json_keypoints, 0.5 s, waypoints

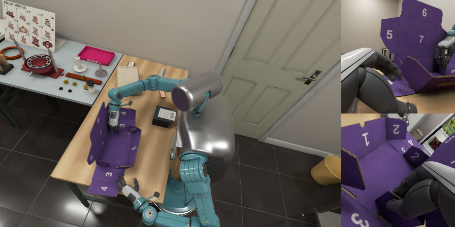R 509 -82 53, 0 1 -100, 1 100 1, 0, tips 18 39 124, 21 52 126, 5 48 123. L 365 202 39, 24 -84 -49, -90 1 -44, 59, tips 15 -10 124, 21 -84 125, 4 -84 125. Base. Camera 283 551 1070, -8 -63 -77, -98 -8 16
{"right": {"points": [509.2, -83.4, 172.7, 509.3, -92.2, 52.6, 509.4, -72.2, 52.8], "thumb": [18.2, 39.2, 123.9], "index": [21.4, 51.6, 125.6], "middle": [4.9, 48.3, 123.1]}, "left": {"points": [336.5, 302.5, 97.4, 329.3, 202.1, 21.1, 400.4, 201.6, 56.1], "thumb": [15.1, -9.7, 124.4], "index": [21.1, -83.9, 125.2], "middle": [4.2, -84.1, 125.0]}, "base": [0.0, 0.0, 0.000]}

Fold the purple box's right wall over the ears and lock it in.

{"right": {"points": [509.1, -82.7, 165.5, 508.6, -92.3, 45.5, 508.7, -72.3, 45.5], "thumb": [17.9, 75.2, 103.9], "index": [17.8, 24.3, 109.6], "middle": [4.9, 46.3, 122.1]}, "left": {"points": [349.0, 257.6, 109.7, 344.7, 158.2, 31.6, 414.7, 157.2, 69.6], "thumb": [15.3, -8.9, 124.4], "index": [21.2, -84.7, 125.6], "middle": [4.2, -84.0, 125.1]}, "base": [-0.1, -0.1, 0.000]}
